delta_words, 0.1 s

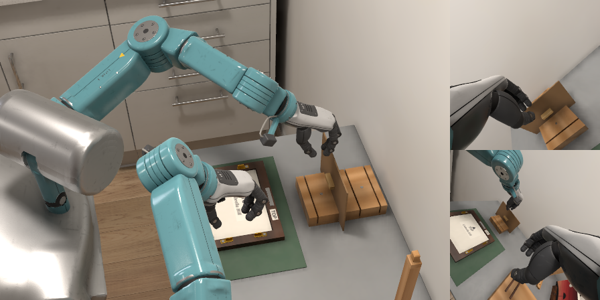R -27 909 695, 0 100 0, 91 0 42, 41, tips 15 19 124, 21 75 125, 4 75 125. L 151 1009 934, 13 99 3, -98 14 -17, 12, tips 15 -34 124, 21 -60 125, 4 -61 125. Base. Camera 1176, -3 73 68, 100 4 0

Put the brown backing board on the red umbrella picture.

R right 0 open 1t500500500i500500500m500500500 L right 26 down 4 away 1 tipaway 1 tipright 4 open 1t500501501i500499501m500501499 B500500500
